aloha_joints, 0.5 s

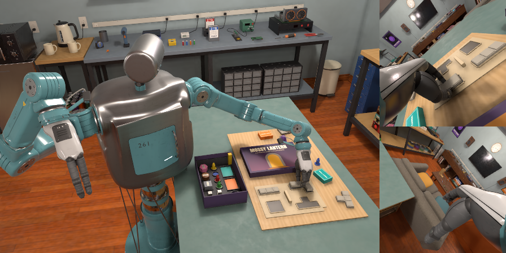R joints 114 45 -50 92 76 -115 38, 489 -287 474, 0 0 -100, 100 0 0, 96, tips 15 -12 123, 21 106 124, 4 106 125. L joints 2 54 18 84 85 -62 -41, 451 512 29, 11 -13 -99, -93 34 -15, 11, tips 15 -29 124, 16 -65 125, 6 -45 62. Torso joints 308. Base. Camera 1099 -266 958, -76 34 -56, 44 89 -6
[0.035, 0.940, 0.318, 1.465, 1.481, -1.089, -0.717, 0.11, 0.015, -0.029, 0.124, 0.016, -0.065, 0.125, 0.006, -0.045, 0.062, 1.991, 0.791, -0.877, 1.605, 1.319, -2.004, 0.671, 1.00, 0.015, -0.012, 0.123, 0.021, 0.106, 0.124, 0.004, 0.106, 0.125, 0.308, 0.000, 0.000, 0.000]

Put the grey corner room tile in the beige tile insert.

[0.067, 0.993, 0.220, 1.519, 1.349, -1.088, -0.596, 0.00, 0.016, -0.039, 0.121, 0.017, -0.054, 0.122, 0.006, -0.045, 0.062, 1.991, 0.790, -0.877, 1.604, 1.318, -2.004, 0.672, 1.00, 0.015, -0.012, 0.123, 0.021, 0.106, 0.124, 0.004, 0.106, 0.125, 0.308, 0.000, 0.000, 0.000]
